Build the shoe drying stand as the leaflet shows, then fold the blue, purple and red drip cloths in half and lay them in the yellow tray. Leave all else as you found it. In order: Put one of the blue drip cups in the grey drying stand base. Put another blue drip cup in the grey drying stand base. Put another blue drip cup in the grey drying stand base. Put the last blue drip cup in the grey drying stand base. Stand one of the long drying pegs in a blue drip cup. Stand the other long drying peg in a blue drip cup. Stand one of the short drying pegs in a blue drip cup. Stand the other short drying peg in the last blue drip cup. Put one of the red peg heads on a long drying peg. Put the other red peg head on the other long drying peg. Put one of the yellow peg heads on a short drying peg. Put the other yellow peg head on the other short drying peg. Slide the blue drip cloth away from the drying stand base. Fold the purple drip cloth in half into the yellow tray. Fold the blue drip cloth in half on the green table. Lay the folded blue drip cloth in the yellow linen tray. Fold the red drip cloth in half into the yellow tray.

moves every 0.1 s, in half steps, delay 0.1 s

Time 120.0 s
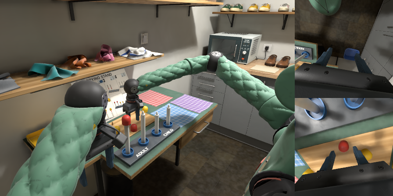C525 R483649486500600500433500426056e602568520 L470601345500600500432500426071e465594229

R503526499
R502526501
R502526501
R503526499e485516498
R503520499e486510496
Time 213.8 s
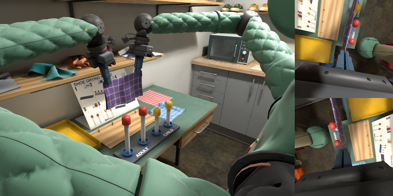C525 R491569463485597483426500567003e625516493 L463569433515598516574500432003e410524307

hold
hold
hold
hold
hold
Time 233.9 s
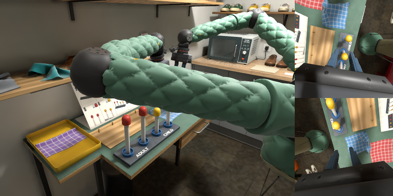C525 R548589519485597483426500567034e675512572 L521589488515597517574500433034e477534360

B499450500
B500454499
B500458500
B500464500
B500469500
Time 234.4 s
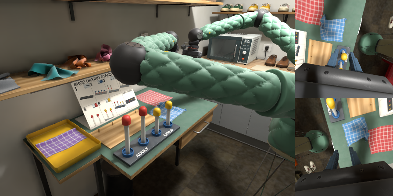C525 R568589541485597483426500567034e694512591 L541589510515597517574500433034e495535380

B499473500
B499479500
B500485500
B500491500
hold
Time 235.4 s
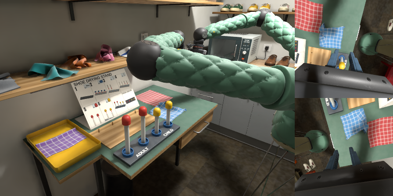C525 R577589551485597484426500567034e703512602 L550589520515597517574500433034e504535390

R503506499500498500500 L503506499500498500500
R500516500500496500500 L500516500499496502500
R497534501499492502500 L497534501496494502500
R496550500497488501500 L496550502496492502500
R495566501496486502500e472544511 L497564505495488504500
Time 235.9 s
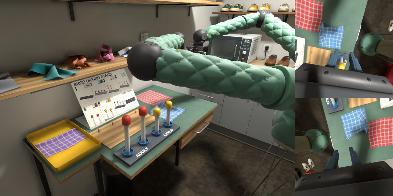C525 R577593551485597483424500565034e702514603 L550593521514598516576500435034e504536392

R493570503498484503503 L497572505495486504500
R496570502498484503500 L497570505495488504500e497526528
R497572501497484501500 L496572502495488504503e499522529
R495572501497484501500 L497572505495486504500
R493568500496484502500 L495568504495486504500
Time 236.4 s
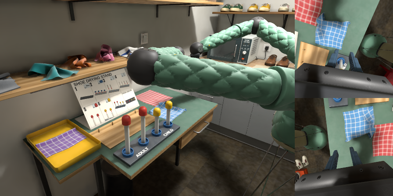C525 R575611552486597478416500554037e697526606 L548611522510599513582499443034e503541397

R488564500496484502500e468550507 L493566500494486506500
R483560497496484502500e461544502 L489558498494486506500
R479556492496482502500 L486554496493486503500
R477554491496482502500 L484554495493486503500
R476554490496484502500 L484556495493486503500
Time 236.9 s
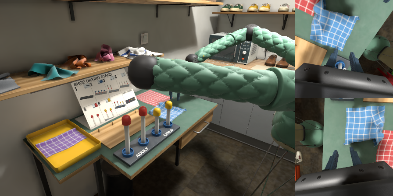C525 R572630553489596473408501540037e690537607 L546630523504600508589500455037e503548402

R477554491496484502500 L486554496493484503500
R477554491496482502500 L486554496492484505500e501526529
R479552492496484502500 L486552496492486505500e504522533
R484546492499490502500e458542491 L490546497496492502500e503524523
R489542491499496502500e469534493 L496542495
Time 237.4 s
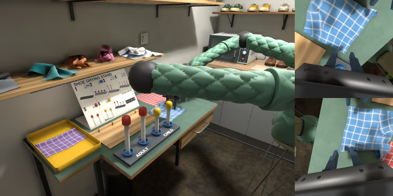C525 R564647550493594467403500522037e681550606 L541647522500600501595500469037e503553407

R493532489 L499532495500498500500
R497530489 L499528495
R496518495 L499518497
R499512497 L501512498
hold
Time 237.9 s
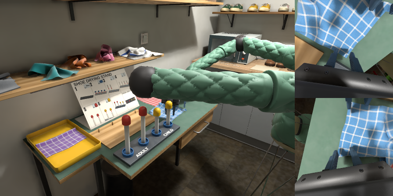C525 R562657548493594466402500521037e676555605 L540657521500600500596500471037e503558408

hold
hold
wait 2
L502498501
hold
hold
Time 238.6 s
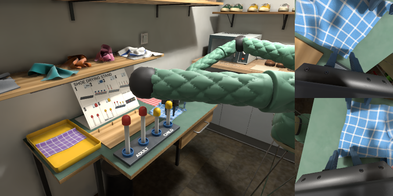C525 R562658548493594466402500521037e676555605 L540658522500600500596500471037e503559408

hold
R500508500 L501508498
R497518501 L499520497
R497520501 L498524499
R497514501 L500518500
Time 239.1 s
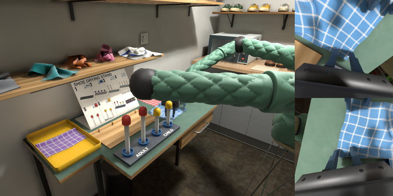C525 R561661549493594466402500521037e675557605 L539661522500600500596500471037e503560409

R500510500500500500497 L503512499
R502510497500500500509 L504510498
hold
L501500498500500500497
L501500498500500500496
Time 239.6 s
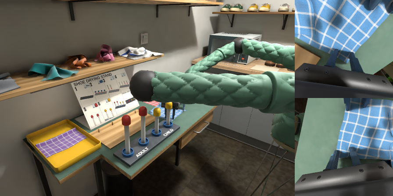C525 R561662549493594466402500521035e674558605 L539664522500600500596500471037e503562409

R503506499 L501500498500500500509
hold
hold
R504506498500500500494 L501500498500500500494
hold
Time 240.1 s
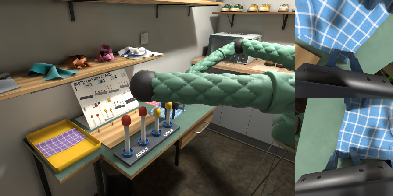C525 R561662549493594466402500521035e674559605 L539664522500600500596500471036e503563409

hold
R501506498
R501506498501500498496 L503500499500500500496
hold
R504506498502500501494 L501500498500500500495
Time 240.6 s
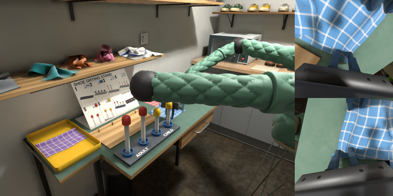C525 R561662549493594466402500520026e674559605 L539664522500600500596500471026e503563409

hold
R504506498500500500494 L503500499500500500495
hold
R503506499500500500495 L501500498500500500495
hold
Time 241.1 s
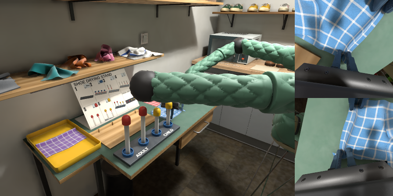C525 R561662549493594466402500520013e674558605 L539664522500600500596500471013e503563409

R504506500500500500494 L501500498500500500494
R504506500501500498494 L501500498500500500494
L501502498499500502495
L501502498499500502495
hold
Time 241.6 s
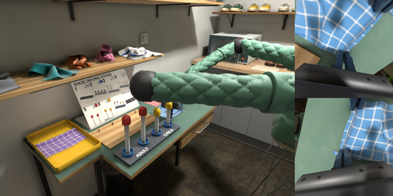C525 R561662549493594466402500520005e674559605 L539664522500600500596500471008e503563409

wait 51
R505500499 L501494498
R507494500 L503488499
R508484502 L504478498
R508472502500500500495e498490499 L505472499
R509464501500502500500 L507464500500500500500
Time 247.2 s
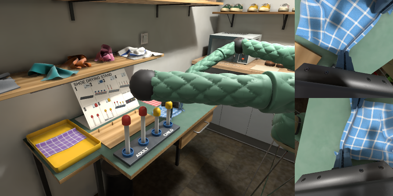C525 R561661549493594466402500520003e675558605 L540661522500600500596500471003e503561409

R514460504500504500500e497496498 L511460502500502500500e501484510
R521460508497506501500e522496506 L516458508503506499500e502484513
R527456514496508502500 L522454513503508499500
R528454515495510501500 L525454513503508499500
R528454515496510500500 L524452514503508499500
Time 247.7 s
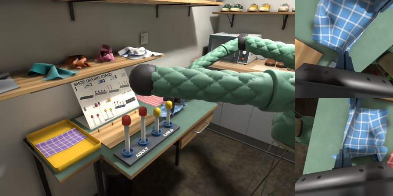C525 R564653550491593465403500524002e682552607 L543653523501600501595500468003e504556410

R527454514496510500500 L522454513503508499500
R526456511496508500500 L522456513503508499500
R522464511497506501500 L518464509503506499500
R515474507497506501500 L511474504503504499500
R508486502 L506486501
